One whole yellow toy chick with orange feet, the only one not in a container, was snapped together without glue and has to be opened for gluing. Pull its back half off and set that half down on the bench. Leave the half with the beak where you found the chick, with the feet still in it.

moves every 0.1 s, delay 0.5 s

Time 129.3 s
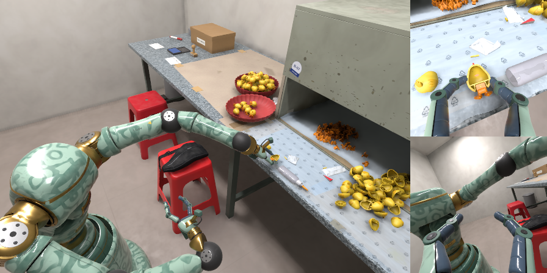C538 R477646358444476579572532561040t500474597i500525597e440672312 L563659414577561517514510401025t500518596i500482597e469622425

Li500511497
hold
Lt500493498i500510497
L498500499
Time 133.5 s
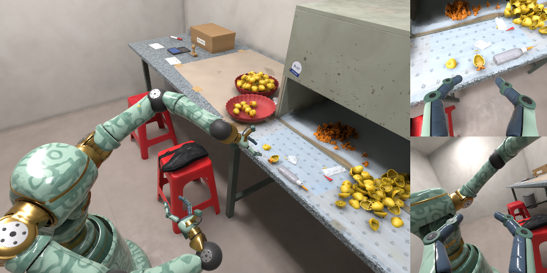C538 R476646358444476579572532561040t500474597i500525597e440672312 L545643410577561517514510401042t500527596i500474597e459609438

hold
hold
hold
hold
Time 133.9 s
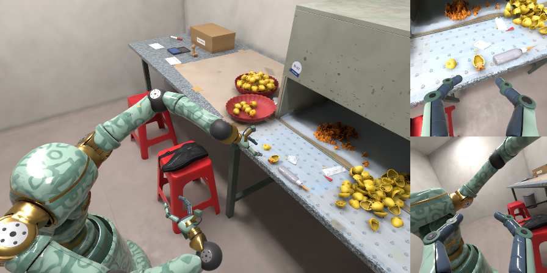C538 R476646358444476579572532561040t500474597i500525597e440672312 L545643410577561517514510401042t500527596i500474597e459609438

hold
hold
hold
hold
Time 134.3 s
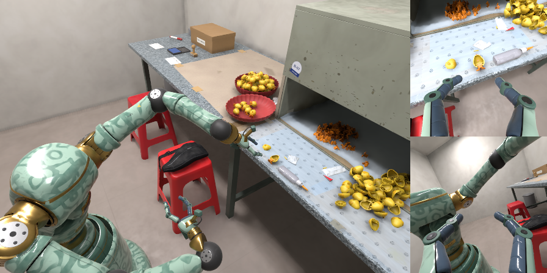C538 R476646358444476579572532561040t500474597i500525597e440672312 L545643410577561517513510401042t500527596i500474597e459609438

done
